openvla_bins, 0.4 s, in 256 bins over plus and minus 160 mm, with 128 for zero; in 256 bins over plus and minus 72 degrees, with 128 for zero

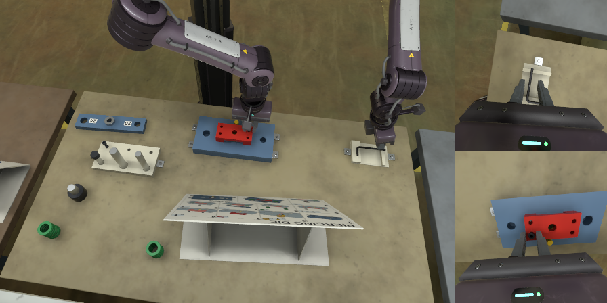R 70 -77 971, 0 47 88, -99 -11 6, 21. L 479 -32 954, 34 45 82, -6 89 -46, 26. Base. Camera 902, -1 -47 -89

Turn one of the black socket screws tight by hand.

128 128 128 128 89 55 48 128 128 128 128 128 128 61 128 128 128
